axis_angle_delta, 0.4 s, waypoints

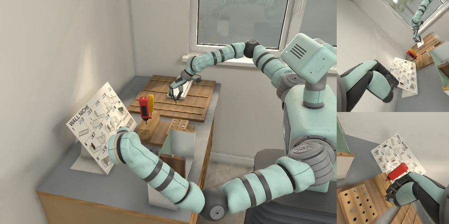R 585 -294 231, 1 0 -100, 93 36 1, 1, tips 12 32 104, 20 46 106, 5 45 104. L 618 268 356, 21 -36 -91, -45 79 -42, 0, tips 18 -37 67, 14 -40 105, 5 -37 63. Base. Camera 303 909 912, 22 -82 -52, -97 -25 -2

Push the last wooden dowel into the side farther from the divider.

right position: -3.5 8.9 0.1; rotation: 0.15 0.31 -0.94 1.2; gripper: 0.0; thumb: 0.1 0.3 0.0; index: -0.1 -0.4 -0.2; middle: 0.0 0.1 0.1
left position: 0.0 0.0 0.0; rotation: -0.59 0.22 0.78 0.4; thumb: 0.0 0.0 0.0; index: 0.0 0.0 0.0; middle: 0.0 0.1 0.1
base: 0.0 0.0 0.0
